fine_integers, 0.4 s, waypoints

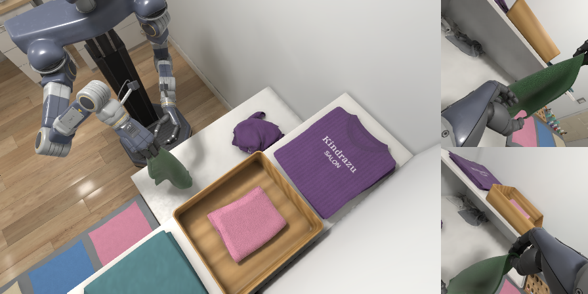R 576 -82 478, 17 5 -99, 95 26 17, 0, tips 14 43 122, 22 56 125, 4 56 125, -13 51 122, -27 53 109. L 464 -29 283, 37 -92 -16, -90 -39 17, 33, tips 15 -23 125, 21 -70 126, 4 -71 125, -13 -71 122, -27 -73 110. Base. Camera 963 -87 1286, -30 21 -93, 58 81 0
57574,-8156,47793,18390,24081,2091,0,1447,4275,12241,2159,5645,12547,407,5610,12482,-1256,5105,12176,-2725,5293,10949,46391,-2926,28326,16791,-9397,12684,3257,1509,-2286,12451,2061,-7021,12565,396,-7065,12531,-1284,-7088,12181,-2741,-7304,10957,0,0,0

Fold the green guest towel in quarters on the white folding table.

57592,-8063,47832,18388,24080,2077,0,1712,5860,11550,2026,4501,12144,438,5125,12258,-1257,5185,12176,-2716,5468,10950,46583,-3319,28277,16795,-9395,12678,3207,1520,-2279,12449,2058,-7026,12563,398,-7071,12528,-1281,-7093,12178,-2718,-7260,10956,-61,6,0
